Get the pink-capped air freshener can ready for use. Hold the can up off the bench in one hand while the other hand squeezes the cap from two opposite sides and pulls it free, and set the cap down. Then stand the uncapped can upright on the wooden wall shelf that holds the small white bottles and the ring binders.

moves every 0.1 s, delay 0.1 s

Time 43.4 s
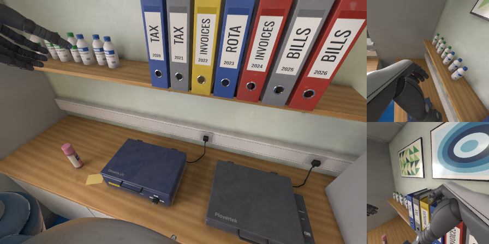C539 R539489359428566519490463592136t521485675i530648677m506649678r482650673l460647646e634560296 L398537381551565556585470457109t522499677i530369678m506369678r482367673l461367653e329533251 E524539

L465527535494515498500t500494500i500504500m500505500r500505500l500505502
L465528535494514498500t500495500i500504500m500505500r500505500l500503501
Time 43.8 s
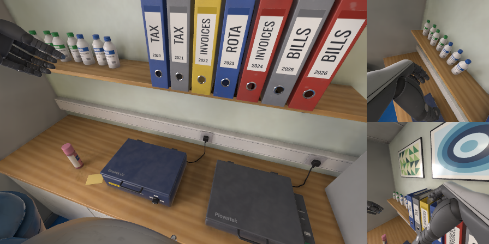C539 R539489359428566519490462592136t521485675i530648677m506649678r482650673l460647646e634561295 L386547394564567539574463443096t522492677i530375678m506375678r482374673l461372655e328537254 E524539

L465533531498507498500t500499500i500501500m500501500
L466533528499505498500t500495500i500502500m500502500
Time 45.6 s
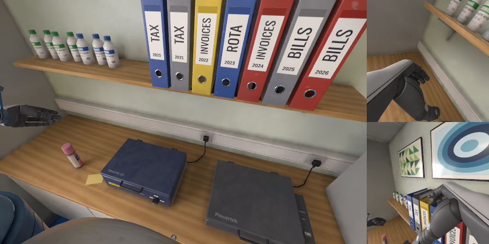C539 R539489359428566519490463592136t521485675i530648677m506649678r482650673l460647646e634560295 L332629416566557549572471437093t521490677i530376678m506376678r482376673l461373655e326554260 E524539

L492524484505493502500
L495517487503494502500
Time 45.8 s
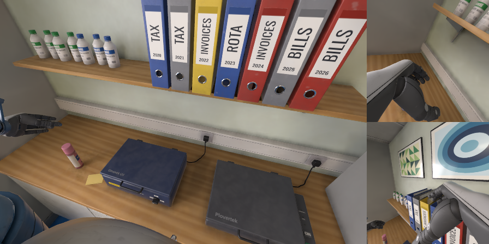C539 R539489359428566519490463592136t521485675i530648677m506649678r482650673l460647646e635560295 L329637413562555556576475440093t521490677i530376678m506376678r482376673l461373655e327553257 E524539

L495517489502495501500
L495517490503496501500
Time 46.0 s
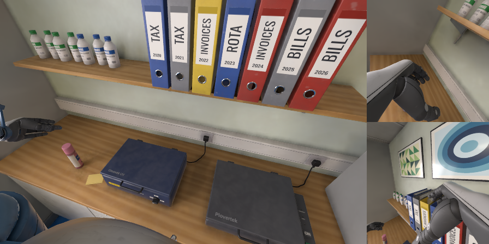C539 R540489359428566519490462592136t521485675i530648677m506649678r482650673l460647646e635560295 L328640411560555559578477442093t521490677i530376678m506376678r482376673l461373655e326551258 E524539

L495516490503496501500e502481518
L496514488503496501500e504469528
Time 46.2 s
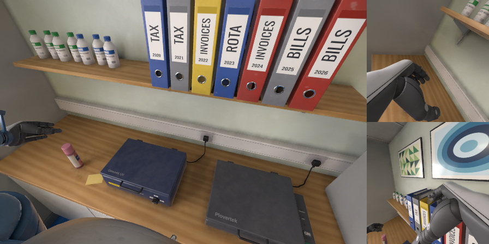C539 R540489359427566519490463592136t521485675i530648677m506649678r482650673l460647646e634560295 L326644409558553562580478444093t521490677i530376678m506376678r482376673l461373655e326550258 E524539

L499514487503496501500e504473526
L498516487503496501500e503487521
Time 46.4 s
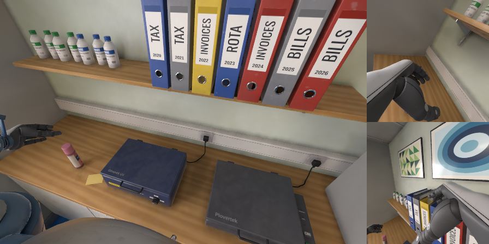C539 R539489359428566519490463592136t521485675i530648677m506649678r482650673l460647646e634560295 L325648407555552565582481446093t521490677i530376678m506376678r482376673l461373655e328542264 E524539

L497513489503496501500e501498514
L497514489502496501500
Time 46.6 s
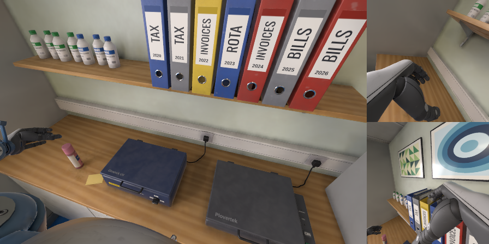C539 R539489359428566519490463592136t521485675i530648677m506649678r482650673l460647646e634561295 L324650405553552567583482448093t521490677i530376678m506376678r482376673l461373655e328541266 E524539

L496518485503495501500
L494532476506492501500
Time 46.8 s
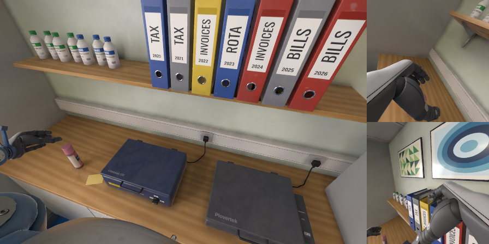C539 R539490359427566519490463592136t521485675i530648677m506649678r482650673l460647646e634561295 L323654403551551570585484450093t521490677i530376678m506376678r482376673l461373655e328541268 E524539

L493542471509488502500
L492547469510486503500e503527536
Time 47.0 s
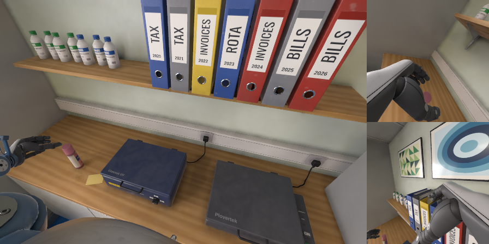C539 R539490359428566519490463592136t521485675i530648677m506649678r482650673l460647646e634561295 L321661398546547575588487455093t521490677i530376678m506376678r482376673l461373655e328542271 E524539

L493546472510486503500e506531544
L495542477508488503500e511531554
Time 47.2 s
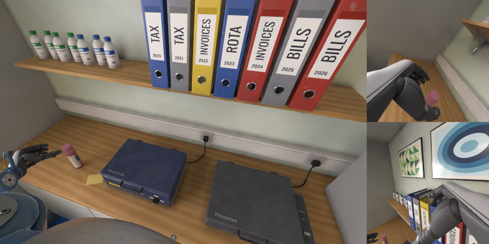C539 R539489359428566519490463592136t521485675i530648677m506649678r482650673l460647646e634560295 L319670392537543583593492463093t521490677i530376678m506376678r482376673l461373655e328547277 E524539

L497539482506491502500e515531558
L498538487504493501500e518534556
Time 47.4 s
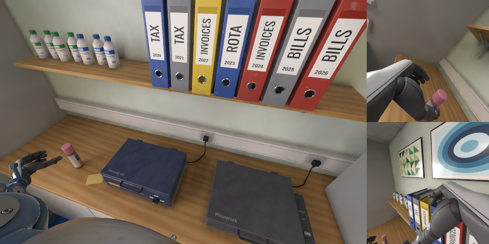C539 R539489359428566519490463592136t521485675i530648677m506649678r482650673l460647646e634560295 L317678388529538588595496470093t521490677i530376678m506376678r482376673l461373655e330553287 E524539

L499535492504495501500
L500530497503495501500
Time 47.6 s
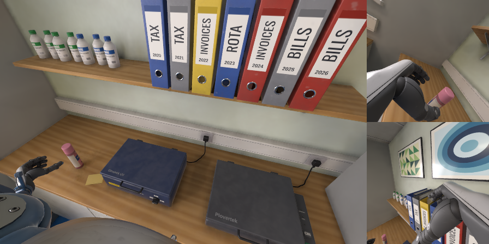C539 R539490359428566519490463592136t521485675i530648677m506649678r482650673l460647646e634561295 L316688385525535590597498474093t521490677i530376678m506376678r482376673l461373655e336563302 E524539

L501525500503495501500e517532529
L503519501502495500500e512526518
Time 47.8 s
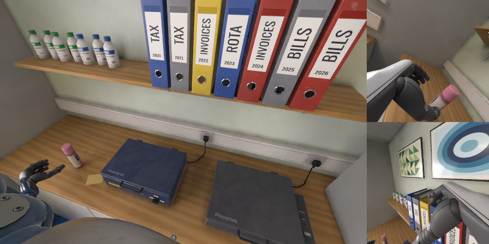C539 R539490359428566519490463592136t521485675i530648677m506649678r482650673l460647646e634561295 L316693385522533592597500477093t521490677i530376678m506376678r482376673l461373655e339569308 E524539

L503513501502496500500
L502505501
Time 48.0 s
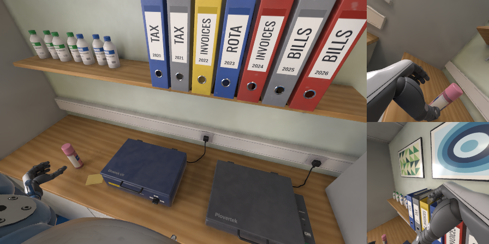C539 R539489359428566519490463592136t521485675i530648677m506649678r482650673l460647646e634561295 L316697386519532593598500480093t521490677i530376678m506376678r482376673l461373655e341573311 E524539

hold
hold
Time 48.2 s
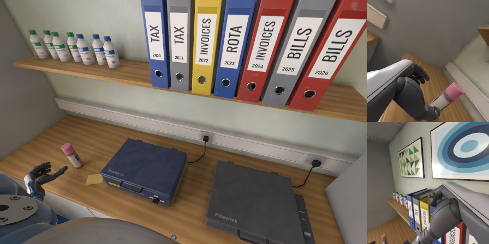C539 R539489359428566519490463592136t521485675i530648677m506649678r482650673l460647646e634561295 L316697386519531593598500480093t521490677i530376678m506376678r482376673l461373655e341574311 E524539

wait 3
L501498498
hold
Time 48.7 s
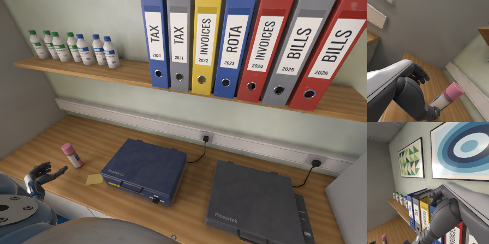C539 R539489359428566519490463592136t521485675i530648677m506649678r482650673l460647646e634561295 L316697386518532593598500481093t521490677i530376678m506376678r482376673l461373655e341574311 E524539

hold
L502501506t500499500m500501500r500501500
L504504515t500496500i500503500m500504500r500504500l500504500
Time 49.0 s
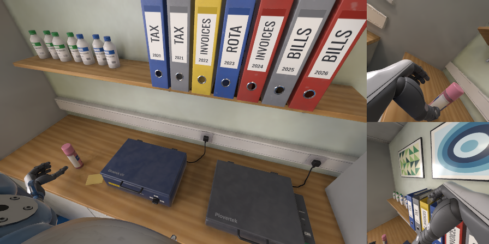C539 R539489359428566519490463592136t521485675i530648677m506649678r482650673l460647646e634561295 L316697386518532593598500481093t521490677i530376678m506376678r482376673l461373655e341574311 E524539

L506506522t500495500i500504500m500505500r500505500l500505500e506511507
L505507525t500495500m500505500r500505500l500504500e506513506
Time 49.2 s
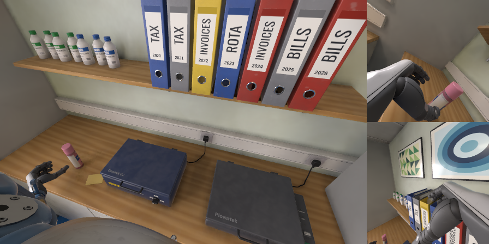C539 R539489359428566519490463592136t521485675i530648677m506649678r482650673l460647646e634561295 L317699391519531593598500480088t522488677i530378678m506379678r482378673l461376655e342576313 E524539

L506509526499500500500t500496500i500504500m500505500r500505500l500504500e508514509
L507509527t500496500i500504500m500505500r500505500l500505500
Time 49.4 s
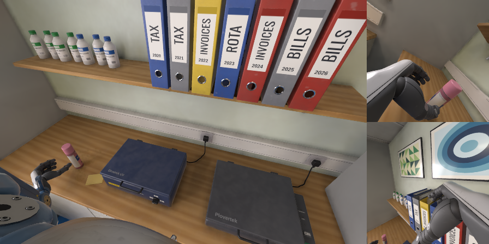C539 R539489359428566519490463592136t521485675i530648677m506649678r482650673l460647646e634560295 L318701396519532593598500480083t522485677i530380678m506382678r482381673l461378655e344579314 E524539

L506507525t500496500i500504500m500505500r500505500
L506507522t500496500i500505500m500505500r500505500l500504500
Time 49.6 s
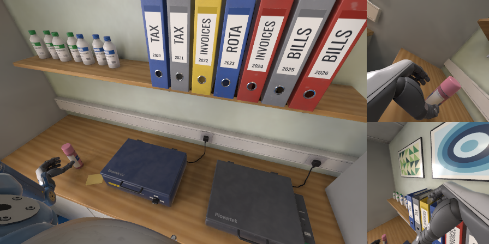C539 R539489359428566519490463592136t521485675i530648677m506649678r482650673l460647646e634560295 L319703400519532593598500480079t522483677i530382678m506384678r482384673l461382655e345580315 E524539

L505505519t500496500i500505500m500505500r500505500l500504500
L505505516t500496500i500505500m500505500r500505500l500504500
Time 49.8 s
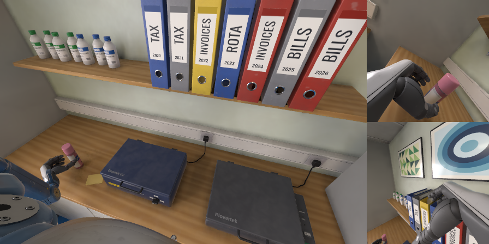C539 R539489359428566519490463592136t521485675i530648677m506649678r482650673l460647646e634560295 L320705407519532593598500480072t522480677i530386678m506388678r482388673l461385655e347584318 E524539

L504503512t500496500i500505500m500505500r500505500l500504500
L503502509t499496500i500505500m500505500r500505500l500504500
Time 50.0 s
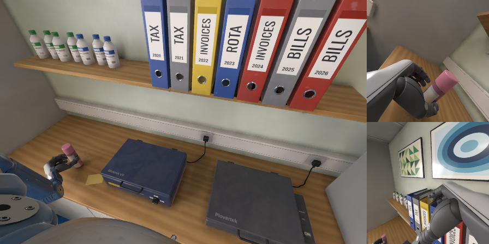C539 R539489359428566519490463592136t521485675i530648677m506649678r482650673l460647646e634560295 L321706409519532593598500480068t522479677i530388678m506390678r482390673l461387655e348585319 E524539

L501500505t499496500i500506500m500505500r500505500l500504500
Lt500496500i500506500m500505500r500505500l500504500
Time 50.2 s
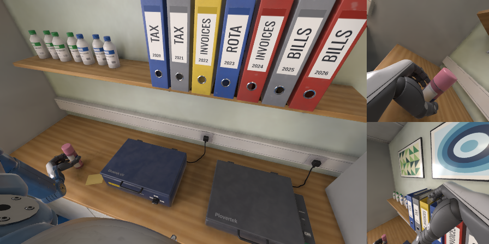C539 R539489359428566519490463592136t521485675i530648677m506649678r482650673l460647646e634560295 L322707412519532593598500480061t521476677i530392678m506394678r482394673l461390655e349586320 E524539

L501498498t500501500i500506500m500505500r500505500l500504500
Li500506500m500505500r500505500l500504500
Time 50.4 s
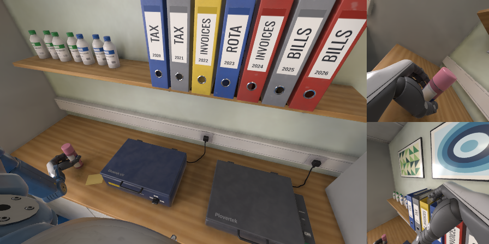C539 R539489359428566519490463592136t521485675i530648677m506649678r482650673l460647646e634560295 L322707412519532593598500480057t521475677i530396678m506397678r482396673l461392655e349586320 E524539

Li500506500m500505500r500505500l500504500
Li500506500m500505500r500505500l500505500
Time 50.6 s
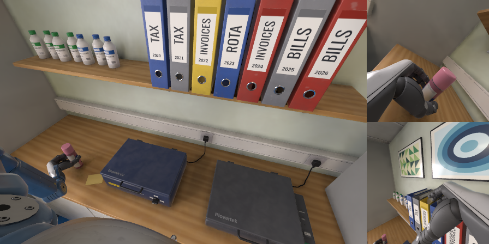C539 R539489359428566519490463592136t521485675i530648677m506649678r482650673l460647646e634560295 L322707412519532593598500480054t521476677i529400678m506401678r483400673l461395655e349586320 E524539

Li500506500m500501500r500505500l500505500
Li500506500m500499500r500505500l500505500
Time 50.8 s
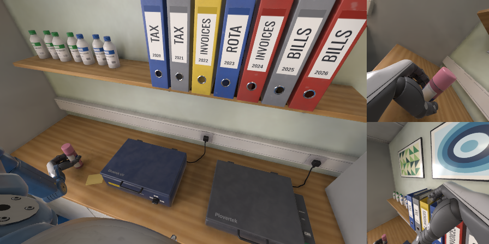C539 R539489359428566519490463592136t521485675i530648677m506649678r482650673l460647646e634560295 L322707412519532593598500480051t521476677i529404678m506403678r483404673l461398655e349586320 E524539

Li500506500r500505500l500505500
Lt500490499i500504499m500503499r500505500l500506500
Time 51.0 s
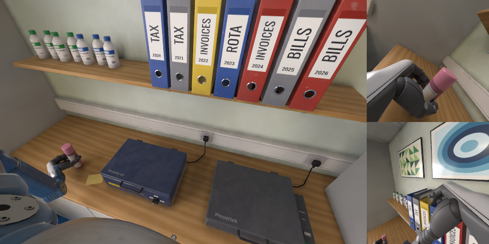C539 R539489359428566519490463592136t521485675i530648677m506649678r482650673l460647646e634560295 L322707412519532593598500480051t521477677i530407679m506402678r483407673l461401655e349586320 E524539

Lt501475496i500509497m500507498r500503500l500506500
Lt503462492i500515495m500510497r500504499
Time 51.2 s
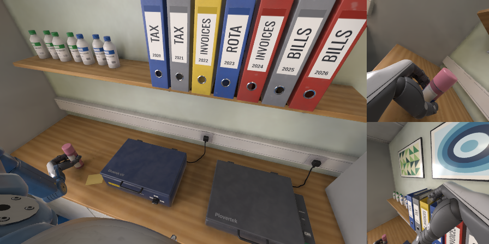C539 R539489359428566519490463592136t521485675i530648677m506649678r482650673l460647646e634560295 L322707412519532593598500480050t521477677i530408679m506403678r482408673l461404655e349586320 E524539

Lt502462491i499519494m500508498r500506498
Lt502462490i499522493m500511497l500501500
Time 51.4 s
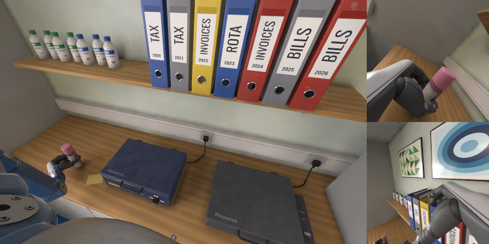C539 R539489359428566519490463592136t521485675i530648677m506649678r482650673l460647646e634560295 L322707412519532593598500480045t523473677i530407678m506405677r482408673l461408655e349586320 E524539

Lr501507498l500502500
L500499498t501462490
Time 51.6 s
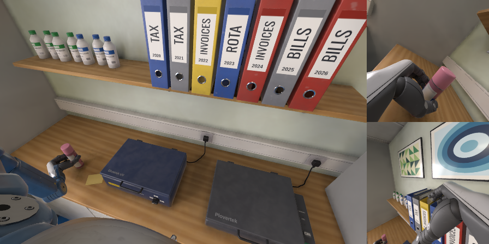C539 R539489359428566519490463592136t521485675i530648677m506649678r482650673l460647646e634560295 L322707412519532593598500480045t523473677i530407678m506406677r482408673l461408655e349586320 E524539

hold
hold
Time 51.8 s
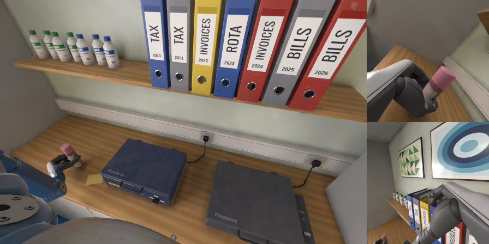C539 R539489359428566519490463592136t521485675i530648677m506649678r482650673l460647646e634560295 L322707412519532593598500480044t523473677i530407678m506406677r482409673l461410655e349586320 E524539

hold
R495501490500499500500t500503501i500497501m500497500r500497500l500498501 L500488498499503501500
R489503482500498499500t500506501i500493501m500493500r500493500l500495503 L500477498499506501500
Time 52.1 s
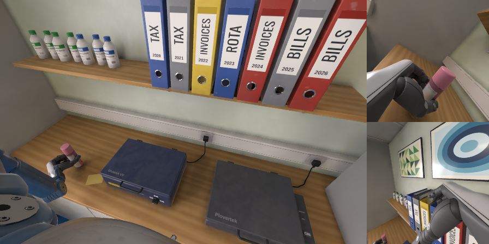C539 R539490359427566519490463592136t521485675i530648677m506649678r482650673l460647646e634561295 L322707412519532593598500480044t523473677i530407678m506406677r482409673l461410655e348585319 E524539

R482506473501498498500t500510501i500490501m500490500r500490500l500493504 L503465497499508502500t499462490
R478507467501497497500t500510500i500490500m500489500r500490500l500494503 L510461494499510502500
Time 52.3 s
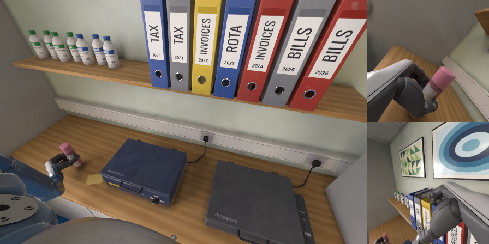C539 R536491354428567518489463592132t521489677i530642678m506644678r482644673l460644648e634561294 L322702412523534591597501475044t523473677i530407678m506406677r482409673l461410655e345579315 E524539

R474511463501496497500t500510500i500491500m500489500r500490500l501493503e492503506 L515461491499514502500
R470514463500496497500t500510500i500491500m500490500r500490500l500494503 L520463491499517502500
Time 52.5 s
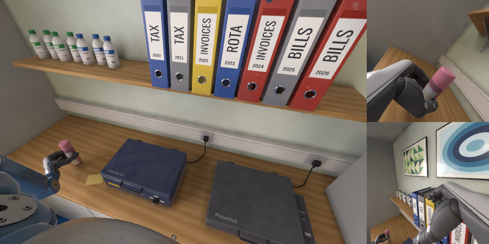C539 R531493348429568517486462591118t521496677i530636678m506637678r482638673l461638651e634561295 L325695410529536589595502469045t523473677i530407678m506406677r482409673l461410655e341571311 E524539

R466520466500496497500t500511500i500490500m500490500r500489500l500494502 L527464489498519502500
R464524469500495496500t500511500i500490500m500490500r500489500l500494502 L533462488498519503500
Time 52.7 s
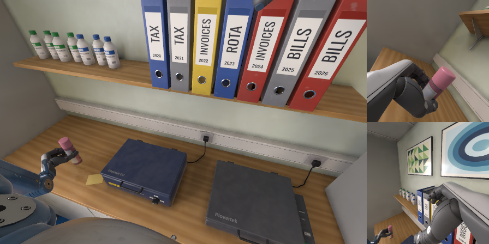C539 R524497341430569516483462591106t521503677i530630678m506630678r482631673l461633653e633562296 L330688409539537584590503457045t523473677i530407678m506406677r482408673l461410655e338565307 E524539

R463528474500494496500t500505500i500498500m500495500r500495500l500493502 L536459486498519503500
R462531479500494496500t500509500i500497500m500498500r500495500l500494501e482512513 L538459486498519503500e487469468
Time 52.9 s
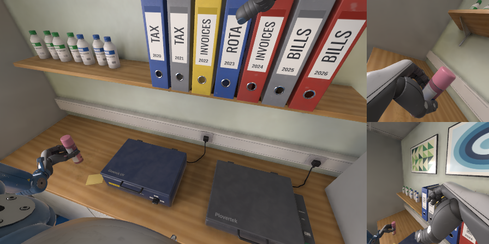C539 R517502335431571514479462590093t521510677i530623678m506624678r482624673l461628654e631563298 L338681406548540578584503446045t523473677i530407678m506406677r482409673l461410655e335557300 E524539

R463535487500495497500t499500500i500499500m500499500r500499500l500497500e480518513 L538460485499519502500e490473469
R464537493500495497500t500502500i500496500m500495500r500496500l500497500e489513507 L539462485499518502500e492476471
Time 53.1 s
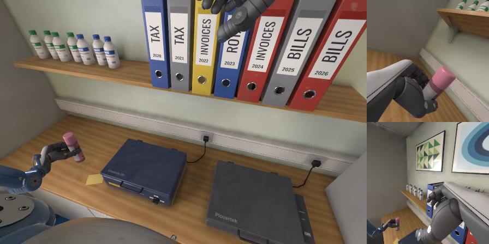C539 R508509331433573512475462589089t521513677i530623678m506623678r482622673l461624655e627566300 L346673403556543570577504436045t523473677i530408678m506406677r482409673l461410655e332550293 E524539

R466539500500496497500t500501500i500496500e498508501 L541464485498518502500t498462490
R468541504500496497500t500504500i500499500m500499500 L543466485498518502500
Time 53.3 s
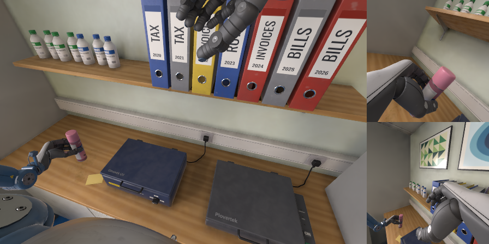C539 R503515331434574510472463588088t521512677i530622678m506622678r482621673l461623655e627567301 L352668401562544565571504429045t523473677i530408678m506406677r482409673l461410655e332547289 E524539

R470542508500497498500t501517499i500493500m500497500e493513503 L543469485498518502500
R471542512500497499500t500501500i500499500m500499500e495509501 L542471486499519502500
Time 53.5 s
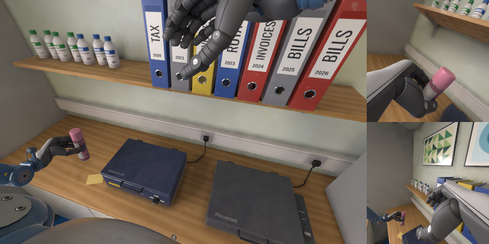C539 R494526332436576508467464587083t521515677i530620678m506619678r482619673l461622655e625570301 L364660397570547554559503420045t522473677i530408678m506406678r482408673l461410655e330540282 E524539

R473541516500498499500t500496500 L542473486498520502500
R474541518501498498500i500502500e491511504 L543474485498520503500
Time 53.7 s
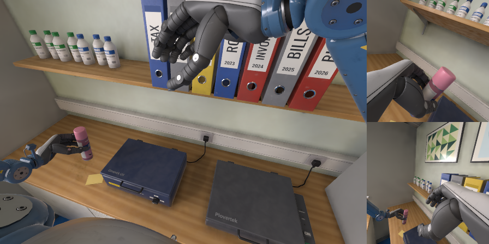C539 R489533334437577506466464587072t522523676i530616678m506618678r482619673l461622655e625570301 L370656394574549546551503414045t522473677i530408678m506406678r482408673l461410655e330538281 E524539

R474541520501498498500e495508503 L545475485498519503500
R475541521501498499500e490511504 L548475485498519502500
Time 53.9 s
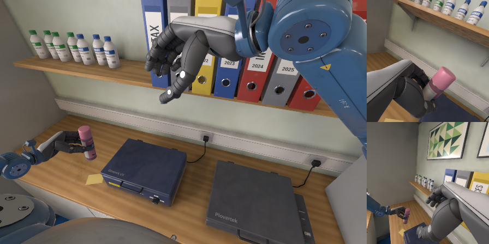C539 R482544339438578505463465586082t521515677i530618678m506618678r482619673l461622655e623573302 L382650390579552532536503407045t522473677i530408678m506406678r482408673l461410655e331532278 E524539

R476541521501498499500e484521506 L550477484497519502500
R476541522501499499500 L550478483498519503500
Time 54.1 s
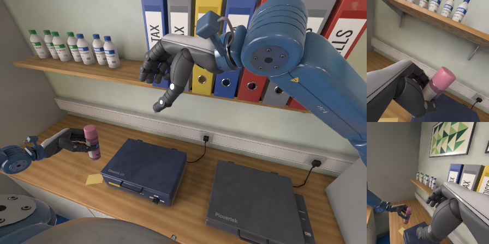C539 R476553344439579504460466585082t521515677i530618678m506618678r482619673l461622655e620577303 L392646386582554521524501403045t522473677i530408678m506406678r482408673l461410655e332528279 E524539

R477541524501499499500 L549478484498519503500
R477541524501499499500 L549478484498518502500
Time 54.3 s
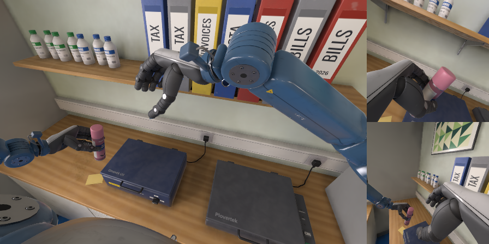C539 R472559347440580503459466585082t521515677i530618678m506618678r482619673l461622655e618579304 L399643383582556512514500401045t522473677i530408678m506406678r482408673l461410655e333526279 E524539

R477541525501499499500 L547479485498517502500
R478540524501499499500 L544481485498516502500
